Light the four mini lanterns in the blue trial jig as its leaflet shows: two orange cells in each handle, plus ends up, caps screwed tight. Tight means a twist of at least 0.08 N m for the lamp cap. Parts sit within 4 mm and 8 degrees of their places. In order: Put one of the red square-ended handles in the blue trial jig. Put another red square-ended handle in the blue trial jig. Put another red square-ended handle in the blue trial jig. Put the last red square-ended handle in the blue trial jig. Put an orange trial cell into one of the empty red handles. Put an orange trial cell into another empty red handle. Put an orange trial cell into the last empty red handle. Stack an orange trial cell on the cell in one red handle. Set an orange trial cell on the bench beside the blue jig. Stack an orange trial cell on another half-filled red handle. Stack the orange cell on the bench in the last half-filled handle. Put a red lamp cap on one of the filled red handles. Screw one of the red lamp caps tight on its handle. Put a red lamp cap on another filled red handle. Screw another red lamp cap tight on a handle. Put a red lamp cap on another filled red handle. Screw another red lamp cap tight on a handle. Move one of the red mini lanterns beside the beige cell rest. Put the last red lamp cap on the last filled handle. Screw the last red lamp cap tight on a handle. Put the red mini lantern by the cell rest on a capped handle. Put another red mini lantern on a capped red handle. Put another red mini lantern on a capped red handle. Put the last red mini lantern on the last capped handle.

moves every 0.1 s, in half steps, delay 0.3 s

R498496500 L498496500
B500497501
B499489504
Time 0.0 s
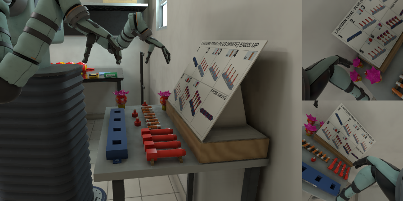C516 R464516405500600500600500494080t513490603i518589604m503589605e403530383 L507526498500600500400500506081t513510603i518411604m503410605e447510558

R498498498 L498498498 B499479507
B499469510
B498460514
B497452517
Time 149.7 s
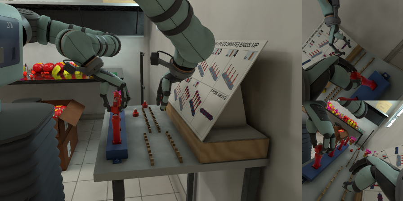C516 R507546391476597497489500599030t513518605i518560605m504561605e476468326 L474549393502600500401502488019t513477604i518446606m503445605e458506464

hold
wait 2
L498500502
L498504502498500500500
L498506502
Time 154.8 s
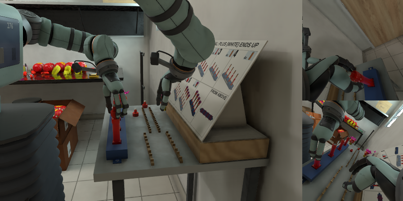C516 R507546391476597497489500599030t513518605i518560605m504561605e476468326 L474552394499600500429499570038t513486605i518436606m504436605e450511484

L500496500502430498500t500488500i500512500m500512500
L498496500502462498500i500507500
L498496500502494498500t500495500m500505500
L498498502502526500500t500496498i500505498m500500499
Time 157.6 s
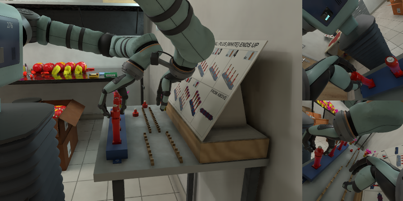C516 R507546391476597497489500599030t513518605i518560605m504561605e476468326 L474552394500600500590500543031t513482604i517439606m503439605e458506462

L498498502500450498500
L500496502500424500500
L498498502498408500500
L498498502498400498500
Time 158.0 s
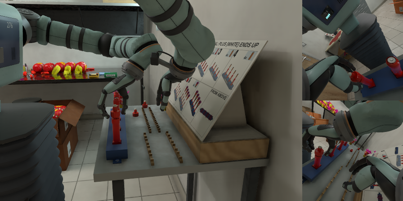C516 R507546391476597497489500599030t513518605i518560605m504561605e476468326 L474553394500600501587499549037t513486604i518436606m503436605e458507464

L498496500498398498500
L496496500498400500500e477498550
L496498500498400500500
L498498498498398500500
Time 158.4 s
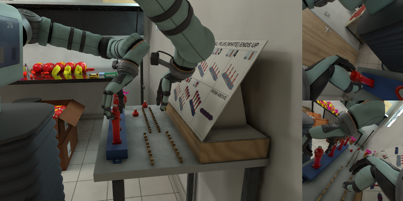C516 R507546391476597497489500599030t513518605i518560605m504561605e476468326 L474553394501600501538498593037t513486604i518436606m503436605e453509479

L498496498498398498500e498510496
L498496498498400498500
L498496498498398498500
L498498498500398498500
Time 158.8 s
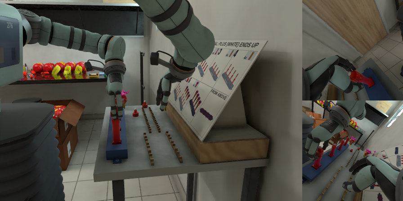C516 R507546391476597497489500599030t513518605i518560605m504561605e476468326 L474553394500600501462499592037t513486604i518436606m503436605e450508486

L500498498502398498500t500498500i500503500m500502500
L500496498502410498500t500492500i500508500m500507500
L498494500502428498500t500488500i500512500m500512500
L498496500502458498500t500496499i500503499m500501499
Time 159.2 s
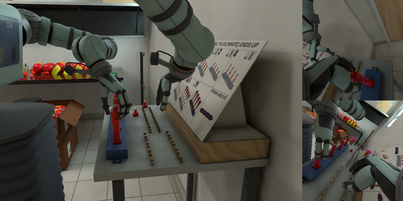C516 R507546391476597497489500599030t513518605i518560605m504561605e476468326 L474553393499600499408500539037t513486604i518436606m503436605e453510478

L498496500502492498500t500501500i500503500m500501500
L498496502502524498500t500497499i500505499m500502499
L498498504502552500500t501489498i500510498m500506499
L498498504502574500500t501482495i500513496m500507498
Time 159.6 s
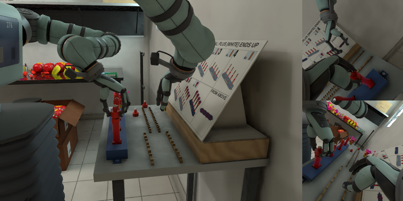C516 R507546391476597497489500599030t513518605i518560605m504561605e476468326 L474553393500600499401500487022t513478605i518444606m503444605e458505465

L496498502500590500500t501482495
L496498502500600500500i499513496
L498498502500602500500m500505499
L498498502498602500500
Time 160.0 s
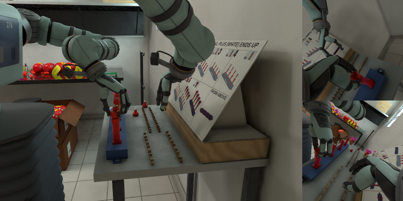C516 R507546391476597497489500599030t513518605i518560605m504561605e476468326 L474553393500600501402500522020t513478604i518446606m503446605e455510473

L498498502498602502500t502483495
L500498502500600502500
L502498502500600500500
L500498500498600502500e515512463
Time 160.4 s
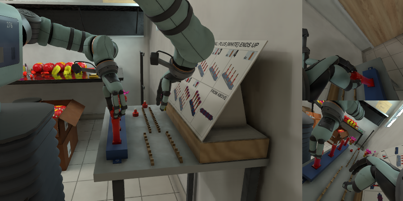C516 R507546391476597497489500599030t513518605i518560605m504561605e476468326 L474553393501600501445499584019t513477604i518446606m503446605e449510485

L498498500500600502500
L498498500500602502500
L498498500502600502500t501485496i499511497m501503499
L498498500502588500500t500494499i500505499m500501500
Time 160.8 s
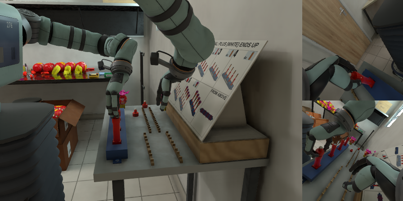C516 R507546391476597497489500599030t513518605i518560605m504561605e476468326 L474553394501600501518499598019t513478604i518446606m503447605e451508482

L498498500500574500500t500501500i500499500m500499500
L498498500500546500500t500501500
L498498502502518500500t500502500i500498500m500498500
Lt500502500i500498500m500497500
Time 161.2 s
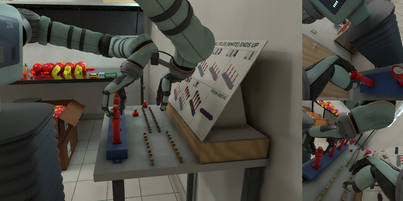C516 R507546391476597497489500599030t513518605i518560605m504561605e476468326 L474553394501600500579499561019t513478604i518446606m503446605e457507468

Lt500504500i500495500m500494500
L496496500t500507500i500492499m500492500
Lt500505500
Li500496500
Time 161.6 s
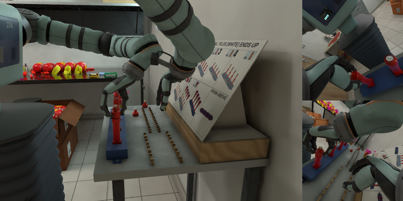C516 R507546391476597497489500599030t513518605i518560605m504561605e476468326 L474553394500600500590500543024t513480604i518443606m503444605e458506462

L498496500500480500500
L496496500500452500500
L496498502500426500500
L496498504500408500500
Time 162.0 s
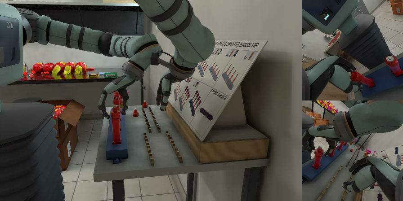C516 R507546391476597497489500599030t513518605i518560605m504561605e476468326 L474553394500600500590499543037t513485604i518436605m503437605e458506462

L498496502498402500500
L498496500498400500500
L498498500498398498500
L496498500498398498500e485488539
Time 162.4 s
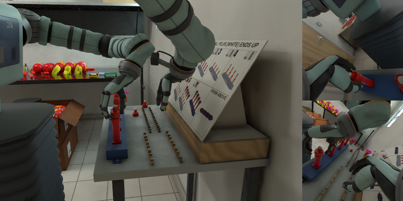C516 R507546391476597497489500599030t513518605i518560605m504561605e476468326 L474553394500600502556499583037t513486604i518435606m503436605e455508474

L496496500498400500500
L498496498498398500500
L498496498498398498500e508516477
L498496498500398498500
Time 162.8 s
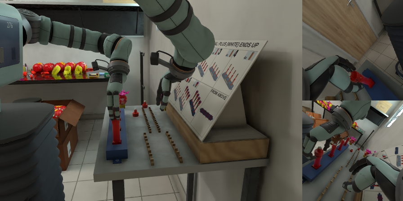C516 R507546391476597497489500599030t513518605i518560605m504561605e476468326 L474553394500600501473499596037t513486604i518435606m503436605e450505486

L500498498500398498500
L500498498500398498500t500498500i500502500m500501500
L500496498502408498500t500492500i500508500m500507500
L500494498502424496500t500488500i500513500m500512500
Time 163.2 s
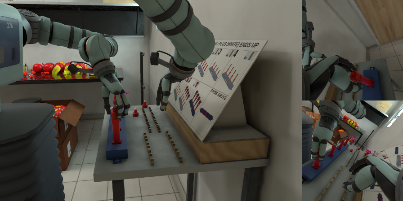C516 R507546391476597497489500599030t513518605i518560605m504561605e476468326 L474553393499600500418499558037t513486604i518435606m503436605e452507482

L498496500502454496500t500496499i499503499m501501499
L498496502502488498500t500501500i500502500m500501500
L498496502502520500500t500497499i500505499m500502499
L496498502502548500500t501489498i500510498m500506499
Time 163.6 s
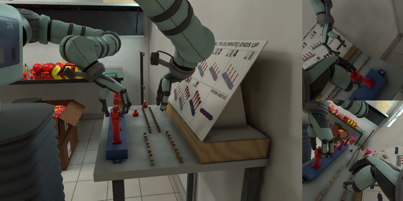C516 R507546391476597497489500599030t513518605i518560605m504561605e476468326 L474553393500600499400500493025t513480605i518442606m503442605e458503466

L498498504500572500500t501483495i499513496m500507498
L498498504500590500500t501482495i499512496
L496498502500600500500t501483495
L496498502500602500500t501484495
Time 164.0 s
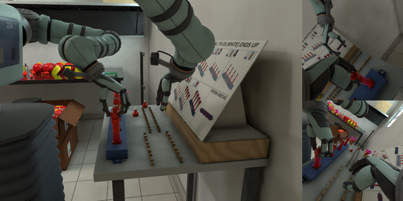C516 R507546391476597497489500599030t513518605i518560605m504561605e476468326 L474553393500600500400500504020t513478604i518446605m503445605e457505468

L498498502498602500500m501505498
L500498502498602502500
L500498502498600502500
L500496502498600500500
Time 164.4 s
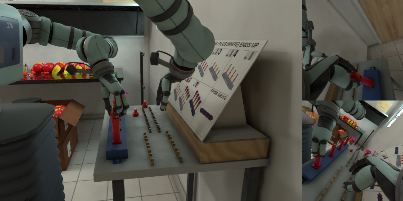C516 R507546391476597497489500599030t513518605i518560605m504561605e476468326 L473553393500600502428499570018t513476604i518447605m503445605e451508483

L500496500500600500500
L498498500500600502500
L498498500500602502500
L498496500500602502500t500486496i499511497m500505499
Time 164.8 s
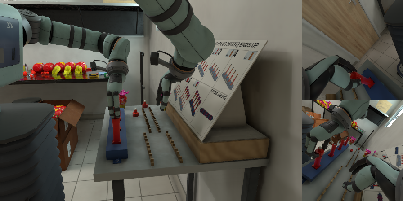C516 R507546391476597497489500599030t513518605i518560605m504561605e476468326 L474553394501600501497499600018t513476604i518447605m503445605e451505485

L498496498500590502500t500494499i500505499m500502500
L498496498502574500500t500501500i500499500m500500499
L498496500502548500500t500501500m500499500
L498498502502520500500t500501500i500498500m500498500
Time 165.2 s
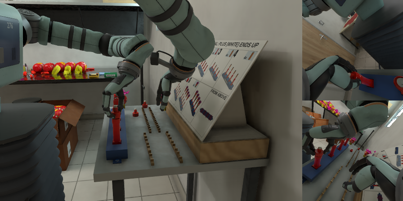C516 R507546391476597497489500599030t513518605i518560605m504561605e476468326 L474553394500600500568500574018t513476604i518447605m503445605e456506472

Lt500502500i500498500m500497500
L496496502t500504500i500496500m500496500
Lt499507500i500492500m500493500
hold
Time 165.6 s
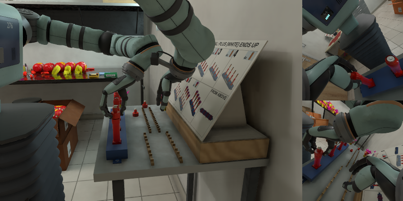C516 R507546391476597497489500599030t513518605i518560605m504561605e476468326 L474553394500600500590500544022t514479604i518445606m503444605e459505463

hold
L498498500500474500500
L498498500498444498500
L498498502498420498500
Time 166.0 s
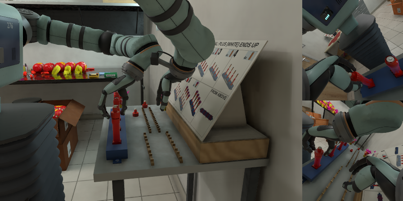C516 R507546391476597497489500599030t513518605i518560605m504561605e476468326 L474553394500600501590500544034t513484604i518438606m503437605e459505463

L498498504500406500500
L498496502498400500500
L498496500498398500500
L496498500498398500500e480488548
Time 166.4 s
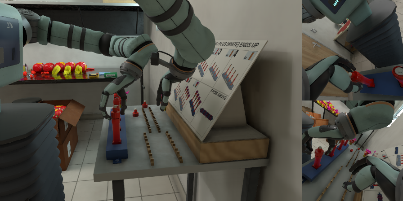C516 R507546391476597497489500599030t513518605i518560605m504561605e476468326 L474553394501600501560499580037t513486604i518436606m503436605e455507476

L496498500498398500500
L496496498498400498500
L498496498498400498500e501512490
L498496498498398498500
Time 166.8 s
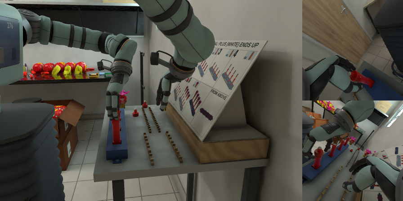C516 R507546391476597497489500599030t513518605i518560605m504561605e476468326 L474553394500600501496499600037t513486604i518436606m503436605e451505485

L498496498498398498500
L500496498500398498500
L500498498502400498500t500497500i500504500m500502500
L500496498502412498500t500491500i500509500m500508500
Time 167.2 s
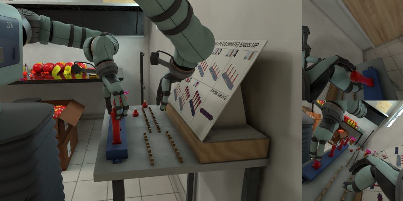C516 R507546391476597497489500599030t513518605i518560605m504561605e476468326 L474553394499600500427499569037t513486604i518436606m503436605e451505484

L498494498502432498500t500488500i500512500m500512500
L498496500502464498500t500490500i500506500
L498496500502498498500t500499500m500505500
L498498502502532498500t501494498i499506498m501500499
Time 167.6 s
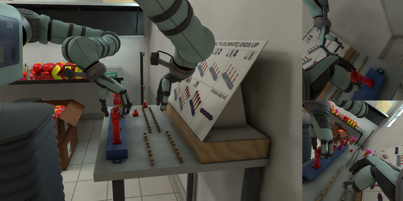C516 R507546391476597497489500599030t513518605i518560605m504561605e476468326 L474553393499600499400499502031t513483604i518440606m503438605e457504469

L496498504500560500500t501484495i499512496m501504498
L496498504500584500500t502475491i499517494m501506497
L498498502500600500500t502474490i499518494m500508497
L498498502500608500500i499517493
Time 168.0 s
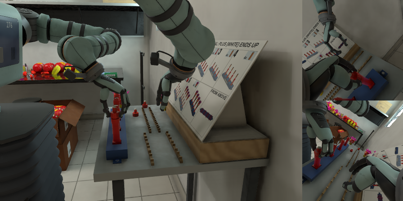C516 R507546391476597497489500599030t513518605i518560605m504561605e476468326 L474553393500600500400500498021t513479605i518445606m503445606e458503467

L496498502500610500500i499518493m500509496
L496498502498608502500
L500496502498608502500
L502496502498608502500
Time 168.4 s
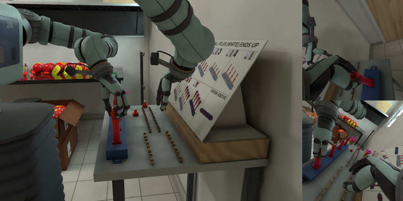C516 R507546391476597497489500599030t513518605i518560605m504561605e476468326 L474553393500600501423499564017t514476604i518447605m503445605e452507482

L500496500498604502500
L498496498498592502500
L498496500500578502500
L498496500500568500500
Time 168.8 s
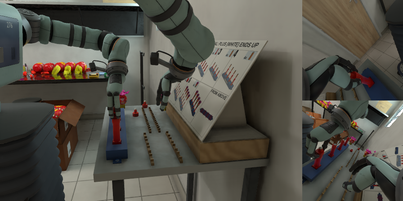C516 R507546391476597497489500599030t513518605i518560605m504561605e476468326 L474553394501600501496499600016t514476604i521449605m503445604e451504485

L498496500500560500500
L496496500502550500500t498475490m501508498
L498496500502538500500
L498496500500522500500
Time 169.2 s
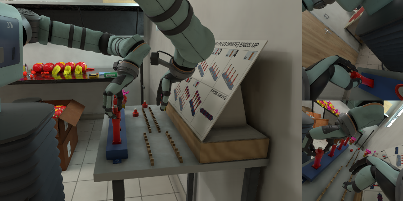C516 R507546391476597497489500599030t513518605i518560605m504561605e476468326 L474553394501600500554500584016t516476604i521448605m503446604e455506476

Lt496476490i496516493m501506497
Lt495477491i496515494
Lt494479492
Lt495479492
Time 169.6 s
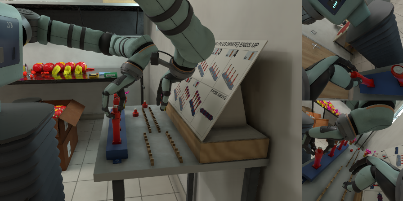C516 R507546391476597497489500599030t513518605i518560605m504561605e476468326 L474553394500600500576500565015t518475604i520448605m503447605e457505469

Lt496483494i500512496m501505498
Lt499494499i500504499m500502500
Lt500501500i500499500m500499500
Lt500501500i500499500m500499500
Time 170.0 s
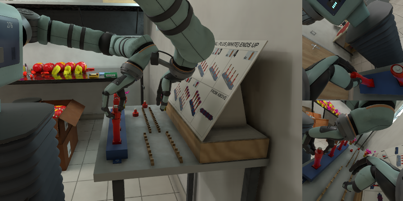C516 R507546391476597497489500599030t513518605i518560605m504561605e476468326 L474553394500600500576500565016t516475604i516447605m503447605e457505469

Lt500501500i500498500m500498500
Lt500502500i500498500m500498500
Lt499505500i500494500m500494500
Lt497509500i501491500m500491500
Lt497507500i501493500m500493500
Lt497504500
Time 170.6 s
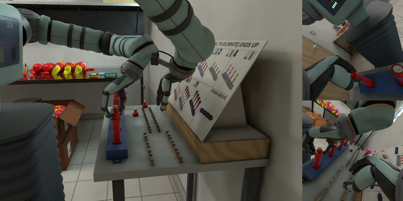C516 R507546391476597497489500599030t513518605i518560605m504561605e476468326 L474553394500600500576500565022t517478604i517444606m503444605e457505469

hold
hold
L498494502t499500500
L498484502
L496470502500498500500
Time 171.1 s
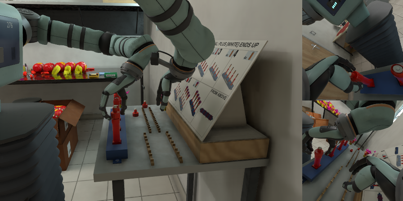C516 R507546391476597497489500599030t513518605i518560605m504561605e476468326 L474553394500600500576500565037t514486604i517436606m503436605e457505469

L493456509498490500500
L490448521496476498500
L486454543494450495500
L488470563493426493500
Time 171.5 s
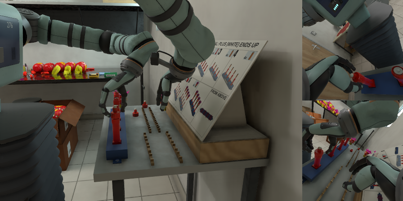C516 R507546391476597497489500599030t513518605i518560605m504561605e476468326 L474550394500600500576500565037t513486604i518436606m503436605e457503470

L501492584493418493500
L513512600494420495500
L525526607498424498500
L531536607500430498500
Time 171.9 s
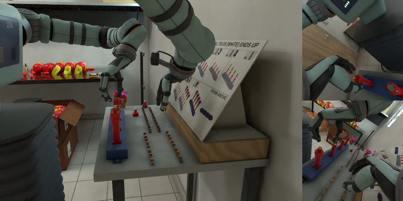C516 R507546391476597497489500599030t513518605i518560605m504561605e476468326 L472541405506600497540500592037t513486604i518436606m503436605e446499495

L531540607500434500500
L527540607500432500500
L523540604502430502500
L517540604500430504500
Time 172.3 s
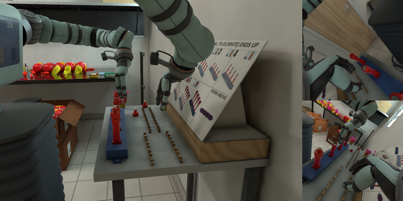C516 R507546392476597497489500599030t513518605i518560605m504561605e476468326 L477547426509600499490502599037t513486604i518436606m503436605e432499509

L509540601497430506500
L503542597497432506500
L501548584497438506500
L500550568497448506500
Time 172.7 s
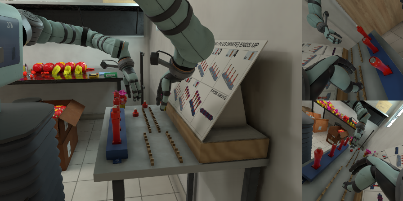C516 R507546392476597497489500599030t513518605i518560605m504561605e476468326 L482558453506600503435502576037t513486604i518436606m503436605e413497520

L498544542498466504500
L498532518500484500500
L500516504
L498504498500498500500
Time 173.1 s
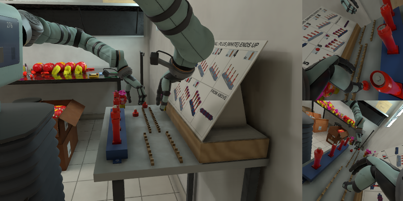C516 R507546392476597497489500599030t513518605i518560605m504561605e476468326 L482568470500600500409500542037t513486604i518436606m503436605e406500523

hold
L498496498
hold
hold
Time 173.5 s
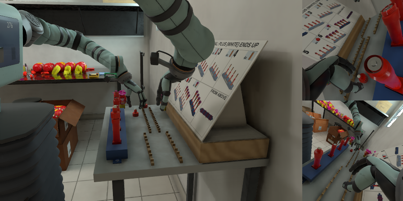C516 R507546392476597497489500599030t513518605i518560605m504561605e476468326 L482572472500600500407500537037t513486604i518436606m503436605e405502522

L498496496
hold
L500496496
hold
L498496498
hold
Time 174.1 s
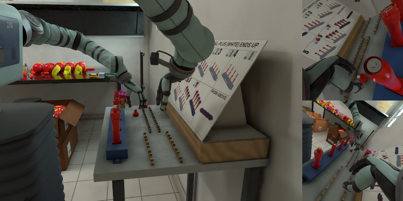C516 R507546392476597497489500599030t513518605i518560605m504561605e476468326 L482572472500600500407500537037t513486604i518436606m503436605e406502522

L498504498
L496518496
L496528496
L498532498
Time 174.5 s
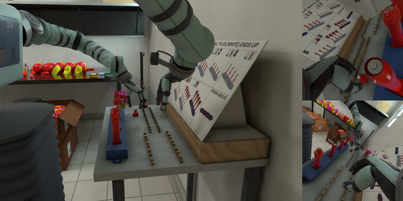C516 R507546392476597497489500599030t513518605i518560605m504561605e476468326 L483572471500600500407500537037t513486604i518436606m503436605e406502522

L498526498t500495500i500506500m501505500
L496514498
L496506500t500495500i500506500m500505500
L496506500502502500500t500496500i500506500m500505500
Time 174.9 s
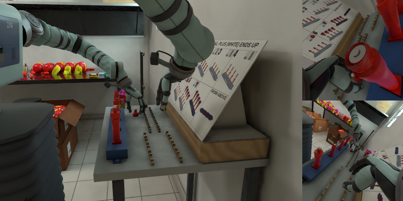C516 R507546392476597497489500599030t513518605i518560605m504561605e476468326 L482579471500600500407500537037t513486604i518436606m503436605e406506521

Lt500496500i500506500m500505500
Lt500496500i500506500m500505500
L498496498t500501500i500502499m500505500
Lt500501500m500505500
